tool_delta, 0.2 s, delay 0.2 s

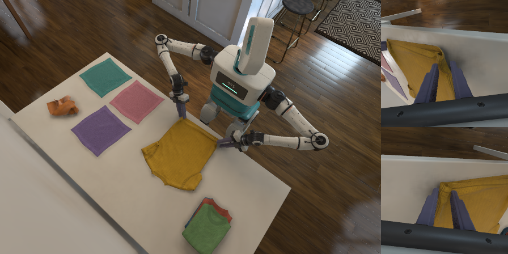R 61 1300 781, 20 88 -42, 70 -43 -57, 26. L 299 1297 590, -65 74 19, 60 65 -48, 26. Base. Camera 2128, 8 88 47, 100 -9 0

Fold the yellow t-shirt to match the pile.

R501482493510502498500 L502513488496500501500 B500500500
